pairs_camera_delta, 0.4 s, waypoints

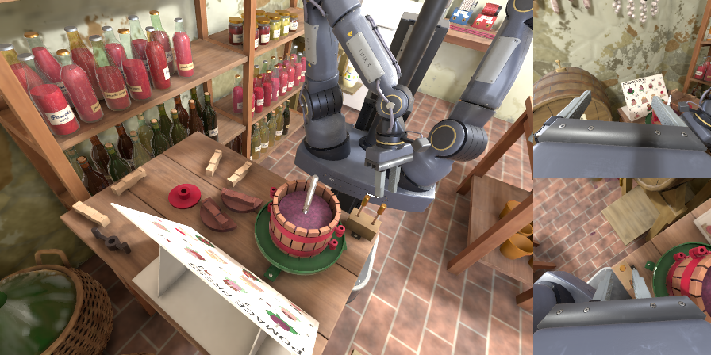R 310 32 694, 10 91 41, -91 25 -34, 34. L 499 -41 424, -88 35 -33, -48 -55 68, 110. Base. Camera 1439, 7 -69 -72

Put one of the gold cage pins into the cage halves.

R: position x=+3 y=+45 z=+21 | L: position x=+0 y=+0 z=+0
